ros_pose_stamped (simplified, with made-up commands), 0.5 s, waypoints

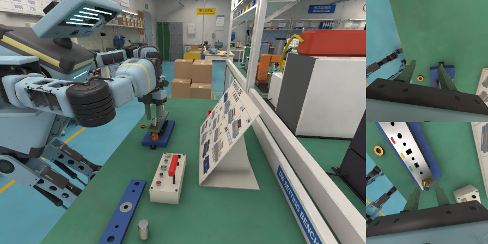R 487 -169 128, 1 1 -100, 87 -50 0, 37. L 503 123 129, 0 0 -100, 82 -57 0, 56. Base. Camera 506 -919 449, 13 90 -42, 99 -14 0
right_pose: {position: {x: 0.4867, y: -0.1685, z: 0.1279}, orientation: {x: -0.866, y: -0.501, z: -0.005, w: 0.001}}
right_gripper: {position: 0.0368}
left_pose: {position: {x: 0.5027, y: 0.1228, z: 0.1288}, orientation: {x: 0.885, y: 0.466, z: 0.001, w: 0.002}}
left_gripper: {position: 0.0558}
base: {forward: 0.0000, left: 0.0000, turn_left: 0.000}

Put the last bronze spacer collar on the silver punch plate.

right_pose: {position: {x: 0.4911, y: -0.2340, z: 0.1572}, orientation: {x: -0.849, y: -0.528, z: -0.005, w: 0.001}}
right_gripper: {position: 0.0298}
left_pose: {position: {x: 0.4471, y: 0.0403, z: 0.0728}, orientation: {x: 0.913, y: 0.409, z: 0.001, w: 0.002}}
